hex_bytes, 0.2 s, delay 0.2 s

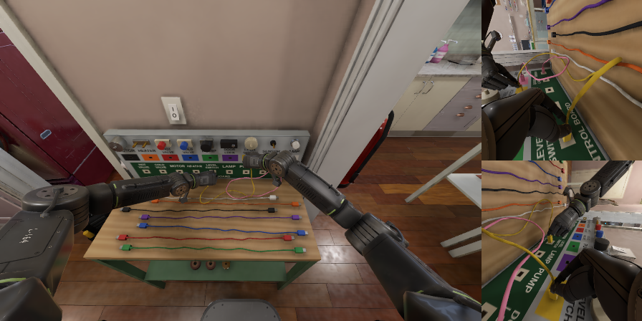R 41 498 493, 0 64 77, -100 0 1, 0, tips 15 30 105, 15 44 106, 6 38 53, -8 35 47, -19 35 42. L -138 601 486, 1 64 77, -100 0 1, 0, tips 13 -31 104, 13 -48 105, 6 -36 63, -8 -33 55, -18 -32 50. Base. Head 0 45. Camera 1462, 0 70 71, 100 0 0

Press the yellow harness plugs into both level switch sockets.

8018017FA800800800FFF8008008008008008008008008008008008008008008007E37F6821800800800FF18027A37DE8058467E08008008008008007F1800800800800800800800800
